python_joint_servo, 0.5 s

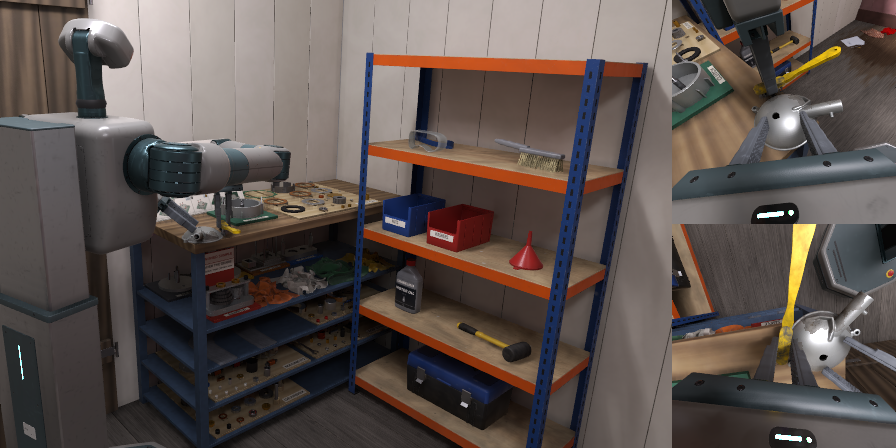R joints 83 -2 -89 69 -97 89 16, 636 122 905, 1 0 -100, -83 56 -1, 21. L joints 89 64 -117 128 -139 23 38, 555 187 905, 47 -60 -65, -79 -62 0, 58. Torso joints 708. Base. Camera -822 -1152 1470, 84 47 -28, 50 -86 4
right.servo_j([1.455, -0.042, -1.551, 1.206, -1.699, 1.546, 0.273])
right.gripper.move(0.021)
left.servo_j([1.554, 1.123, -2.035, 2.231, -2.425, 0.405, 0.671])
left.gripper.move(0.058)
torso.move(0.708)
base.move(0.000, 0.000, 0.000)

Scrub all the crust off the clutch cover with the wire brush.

right.servo_j([1.454, -0.114, -1.552, 1.063, -1.689, 1.543, 0.203])
right.gripper.move(0.000)
left.servo_j([1.549, 1.107, -2.048, 2.214, -2.412, 0.414, 0.673])
torso.move(0.707)
